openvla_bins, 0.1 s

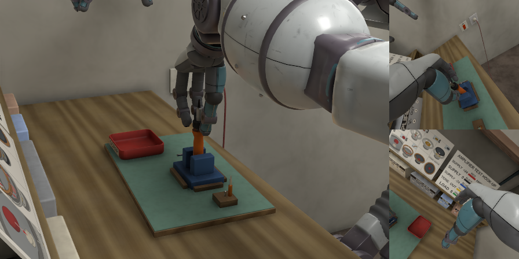R -161 -261 1014, -2 93 37, -84 19 -51, 119, tips 21 -14 152, 30 130 154, 6 130 155. L 8 -17 915, -2 93 37, 45 34 -83, 30, tips 21 -33 153, 34 -83 154, 9 -85 154. Camera 451, 2 -93 -37

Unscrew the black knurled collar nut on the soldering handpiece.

128 128 128 128 128 128 255 128 128 128 128 128 128 128 128 128 128 128 128 128 157 139 63 128 128 128 128 128 128 128 128 128
